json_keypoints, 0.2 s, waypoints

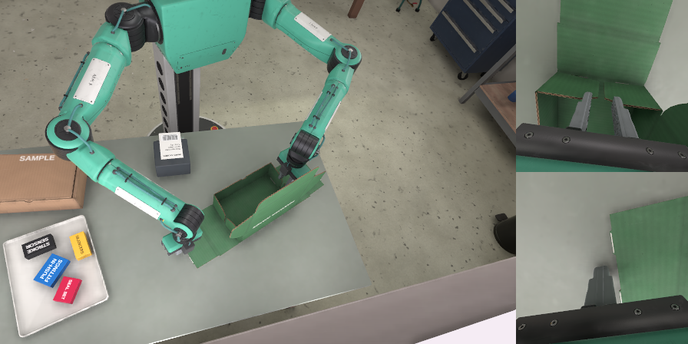R 674 -388 13, 0 -18 -98, -6 98 -18, 0. L 651 43 81, 2 -7 -100, 100 6 1, 29. Base. Camera 976 -490 1058, -35 40 -85, 54 82 17
{"right": {"points": [674.1, -366.3, 131.5, 675.1, -397.7, 15.3, 673.9, -378.0, 11.7]}, "left": {"points": [648.9, 52.3, 200.4, 675.5, 44.9, 81.1, 626.4, 41.8, 80.4]}, "base": [0.0, 0.0, 0.000]}

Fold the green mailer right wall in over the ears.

{"right": {"points": [675.7, -355.2, 128.6, 676.0, -386.4, 12.3, 674.8, -366.8, 8.8]}, "left": {"points": [651.0, 52.8, 184.5, 677.6, 46.0, 64.9, 626.5, 42.9, 64.7]}, "base": [0.0, 0.1, 0.000]}
